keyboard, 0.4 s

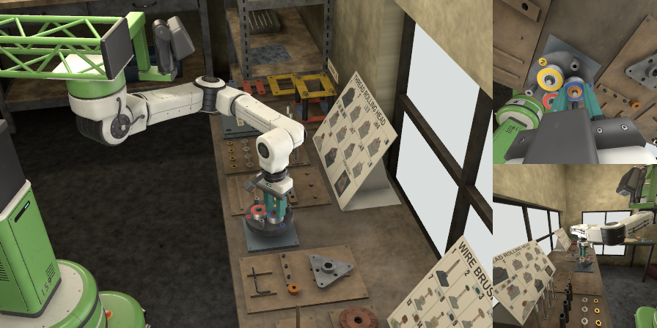R 29 1053 1241, 0 100 0, 73 0 -68, 32. Base. Camera 1962, -3 58 81, 100 5 0

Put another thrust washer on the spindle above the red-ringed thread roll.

> d2 r17 w47 e5 z3
